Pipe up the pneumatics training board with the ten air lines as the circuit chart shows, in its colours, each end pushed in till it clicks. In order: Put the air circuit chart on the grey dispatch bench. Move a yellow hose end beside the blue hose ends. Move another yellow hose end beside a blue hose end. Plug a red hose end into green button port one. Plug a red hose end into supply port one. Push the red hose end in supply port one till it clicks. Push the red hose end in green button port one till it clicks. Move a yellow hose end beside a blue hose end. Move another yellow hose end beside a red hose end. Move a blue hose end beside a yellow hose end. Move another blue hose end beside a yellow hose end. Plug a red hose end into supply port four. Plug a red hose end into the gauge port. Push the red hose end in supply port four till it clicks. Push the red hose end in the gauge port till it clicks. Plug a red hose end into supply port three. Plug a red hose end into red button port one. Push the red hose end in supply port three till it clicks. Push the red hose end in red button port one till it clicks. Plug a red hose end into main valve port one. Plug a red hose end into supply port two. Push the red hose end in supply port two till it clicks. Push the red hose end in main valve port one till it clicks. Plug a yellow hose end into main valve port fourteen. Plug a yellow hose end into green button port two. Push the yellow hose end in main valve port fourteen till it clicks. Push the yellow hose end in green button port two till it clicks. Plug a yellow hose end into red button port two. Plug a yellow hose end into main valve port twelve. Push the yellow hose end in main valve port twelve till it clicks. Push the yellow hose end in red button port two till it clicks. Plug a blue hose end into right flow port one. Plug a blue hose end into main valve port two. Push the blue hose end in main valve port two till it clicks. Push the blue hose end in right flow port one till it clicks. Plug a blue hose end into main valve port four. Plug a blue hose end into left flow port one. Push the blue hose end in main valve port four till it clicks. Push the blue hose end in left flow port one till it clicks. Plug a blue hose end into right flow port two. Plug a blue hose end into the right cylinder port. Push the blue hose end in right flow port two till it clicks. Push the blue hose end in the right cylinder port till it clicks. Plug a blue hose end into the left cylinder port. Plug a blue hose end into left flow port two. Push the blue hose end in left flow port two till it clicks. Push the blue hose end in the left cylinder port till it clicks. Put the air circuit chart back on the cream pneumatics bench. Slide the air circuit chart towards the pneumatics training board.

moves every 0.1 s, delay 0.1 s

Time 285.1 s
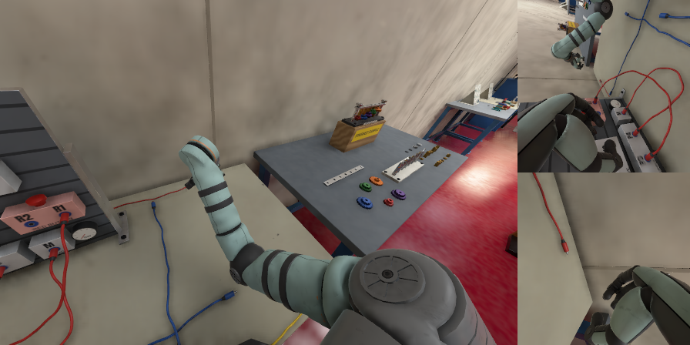C539 R478599371548582531447500585013t514522590i515557591m506537562e509608299 L380575249458582539432500427013t514478590i514442592m506463562e392565153 E462531

hold
hold
hold
hold
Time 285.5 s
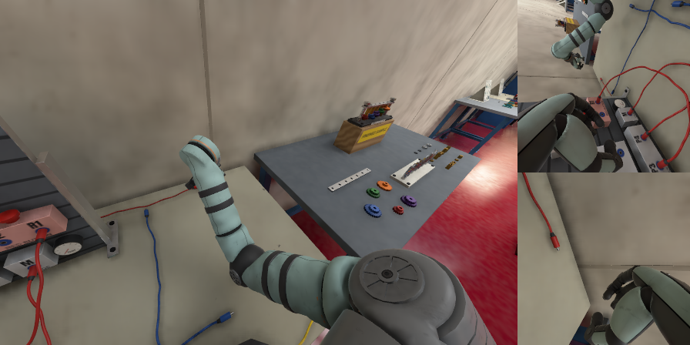C539 R478599369548582530447500585013t514522590i515557591m506537562e507608294 L380574247458582539432500427013t514478590i514442592m506463562e392566148 E462531

hold
hold
hold
hold
